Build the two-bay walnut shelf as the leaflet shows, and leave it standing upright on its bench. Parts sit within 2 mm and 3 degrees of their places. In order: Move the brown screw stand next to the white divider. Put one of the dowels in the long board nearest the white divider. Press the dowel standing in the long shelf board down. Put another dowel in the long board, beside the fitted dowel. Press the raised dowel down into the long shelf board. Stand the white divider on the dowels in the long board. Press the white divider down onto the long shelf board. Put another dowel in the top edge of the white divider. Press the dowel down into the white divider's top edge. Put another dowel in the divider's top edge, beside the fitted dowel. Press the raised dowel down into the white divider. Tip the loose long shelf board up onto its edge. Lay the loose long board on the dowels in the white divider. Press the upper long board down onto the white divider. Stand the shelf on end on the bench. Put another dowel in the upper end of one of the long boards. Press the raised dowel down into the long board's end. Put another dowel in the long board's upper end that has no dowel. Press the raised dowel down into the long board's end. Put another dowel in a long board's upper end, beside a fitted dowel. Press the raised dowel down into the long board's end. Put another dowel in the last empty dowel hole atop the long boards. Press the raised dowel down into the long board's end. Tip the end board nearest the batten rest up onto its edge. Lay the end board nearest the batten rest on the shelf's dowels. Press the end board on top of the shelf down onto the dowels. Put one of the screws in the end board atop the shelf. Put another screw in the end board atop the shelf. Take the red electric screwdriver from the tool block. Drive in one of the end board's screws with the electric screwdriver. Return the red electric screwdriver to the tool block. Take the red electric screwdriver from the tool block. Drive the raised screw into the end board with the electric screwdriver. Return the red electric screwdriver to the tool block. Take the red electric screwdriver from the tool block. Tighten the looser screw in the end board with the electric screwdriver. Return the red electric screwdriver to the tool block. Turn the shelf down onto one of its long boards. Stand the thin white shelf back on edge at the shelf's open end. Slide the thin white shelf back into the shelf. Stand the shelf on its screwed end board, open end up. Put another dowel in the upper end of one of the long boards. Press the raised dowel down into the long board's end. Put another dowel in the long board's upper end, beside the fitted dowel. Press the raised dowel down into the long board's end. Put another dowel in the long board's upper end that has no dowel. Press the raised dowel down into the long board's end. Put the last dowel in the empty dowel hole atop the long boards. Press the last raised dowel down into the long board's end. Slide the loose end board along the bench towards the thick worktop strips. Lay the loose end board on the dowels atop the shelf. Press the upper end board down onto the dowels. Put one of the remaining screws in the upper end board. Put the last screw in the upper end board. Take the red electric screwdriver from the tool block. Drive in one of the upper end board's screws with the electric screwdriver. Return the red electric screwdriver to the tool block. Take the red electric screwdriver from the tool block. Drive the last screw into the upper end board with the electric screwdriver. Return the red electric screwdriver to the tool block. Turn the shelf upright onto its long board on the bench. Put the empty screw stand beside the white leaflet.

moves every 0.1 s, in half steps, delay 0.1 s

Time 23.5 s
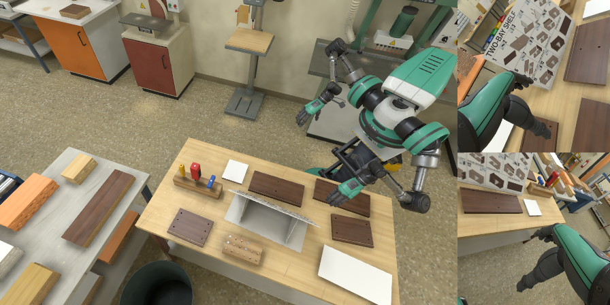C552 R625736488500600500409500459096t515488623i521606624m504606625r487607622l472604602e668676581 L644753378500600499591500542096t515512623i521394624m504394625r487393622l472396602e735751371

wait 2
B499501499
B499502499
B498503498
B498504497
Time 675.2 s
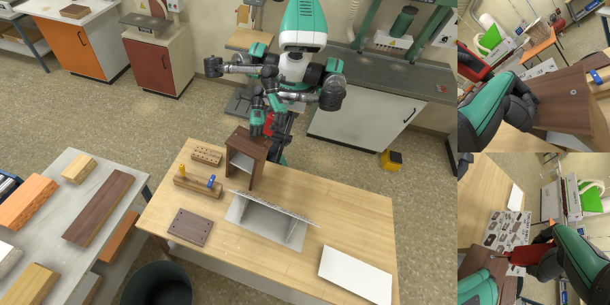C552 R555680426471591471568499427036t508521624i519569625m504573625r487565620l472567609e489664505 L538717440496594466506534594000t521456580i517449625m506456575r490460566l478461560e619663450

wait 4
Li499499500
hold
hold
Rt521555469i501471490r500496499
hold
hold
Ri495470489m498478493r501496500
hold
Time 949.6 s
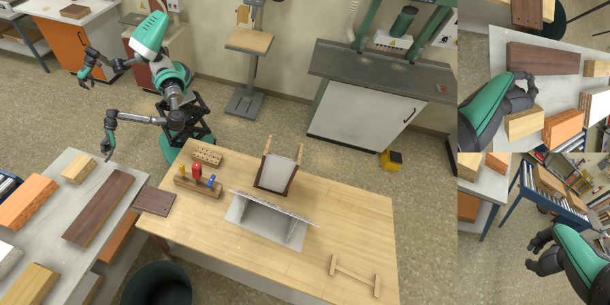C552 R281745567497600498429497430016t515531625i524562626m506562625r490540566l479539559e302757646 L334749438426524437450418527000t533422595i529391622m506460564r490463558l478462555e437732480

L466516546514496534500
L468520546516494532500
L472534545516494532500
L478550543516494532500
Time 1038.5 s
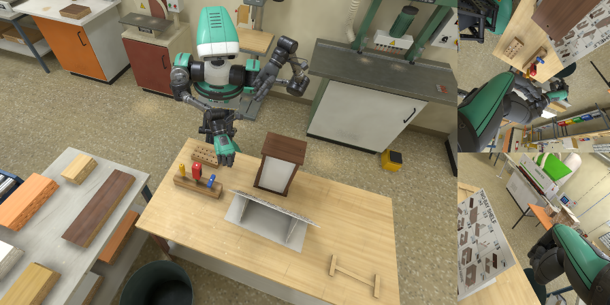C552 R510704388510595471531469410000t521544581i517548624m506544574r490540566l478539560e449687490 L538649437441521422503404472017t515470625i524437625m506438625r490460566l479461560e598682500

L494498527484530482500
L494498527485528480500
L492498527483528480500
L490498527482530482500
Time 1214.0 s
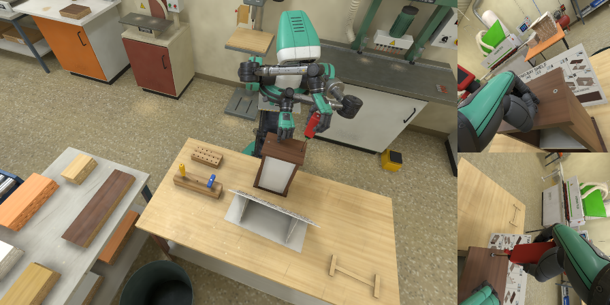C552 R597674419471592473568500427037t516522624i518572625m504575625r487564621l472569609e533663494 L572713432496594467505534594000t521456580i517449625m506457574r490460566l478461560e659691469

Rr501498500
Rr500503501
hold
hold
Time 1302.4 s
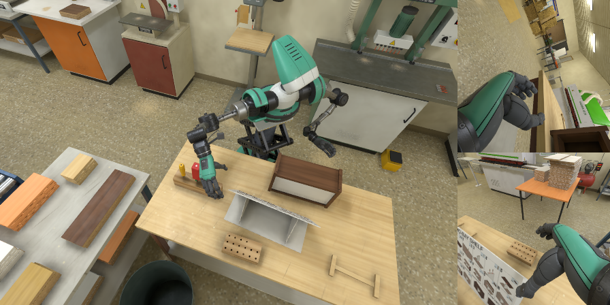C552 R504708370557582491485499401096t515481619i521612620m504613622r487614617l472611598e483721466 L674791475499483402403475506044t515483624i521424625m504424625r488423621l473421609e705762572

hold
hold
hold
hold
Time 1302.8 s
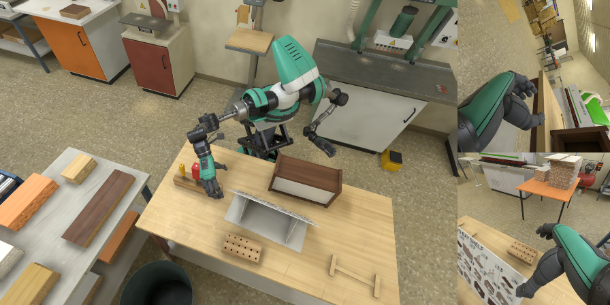C552 R504708370557582491485499401096t515481619i521612620m504613622r487614617l472611598e483721466 L675791475499483402403475506044t515483624i521424625m504424625r488423621l473421609e705762572

hold
hold
hold
hold
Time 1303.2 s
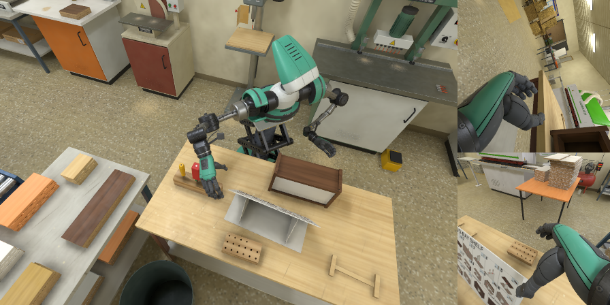C552 R504709370557582491485499401096t515481619i521612620m504613622r487614617l472611598e483721466 L675791475499483402403475506044t515483624i521424625m504424625r488423621l473421609e705762572

done
